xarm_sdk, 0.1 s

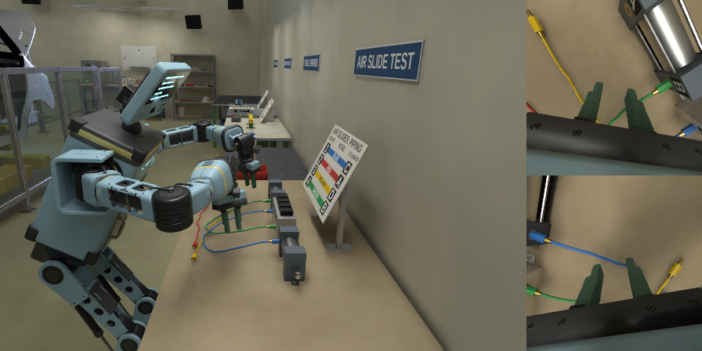R 483 -195 107, 13 -16 -98, -83 -55 -2, 34. L 554 261 108, 16 15 -98, 67 -74 0, 34. Base. Camera 507 -1296 634, 6 95 -30, 100 -6 3
right.set_servo_cartesian([483.0, -195.1, 107.1, -178.6, -12.0, -56.7])
right.set_gripper_position(266)
left.set_servo_cartesian([553.7, 260.6, 108.3, -179.7, -12.4, 42.1])
left.set_gripper_position(260)
base.move(0.0, 0.0, 0.0)

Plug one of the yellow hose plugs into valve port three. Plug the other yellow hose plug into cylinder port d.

right.set_servo_cartesian([457.2, -196.4, 104.2, -178.9, -11.4, -66.1])
left.set_servo_cartesian([541.4, 295.5, 105.3, -179.4, -12.0, 50.1])
base.move(0.1, 0.0, 0.0)
